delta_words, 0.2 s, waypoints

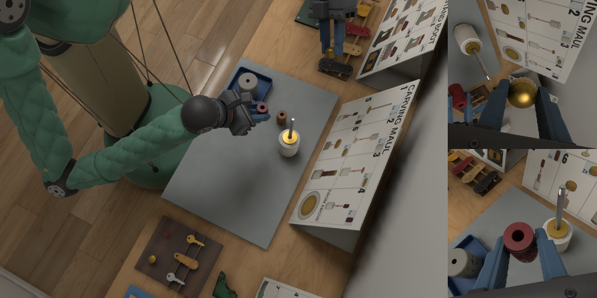R 23 997 490, 69 64 33, 42 0 -91, 31. L 193 862 581, 6 71 -71, 56 -61 -56, 31. Camera 1213, -7 93 36, 100 8 0

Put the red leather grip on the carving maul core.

R right 24 up 46 near 10 cw 1 close 30 L right 0 close 31
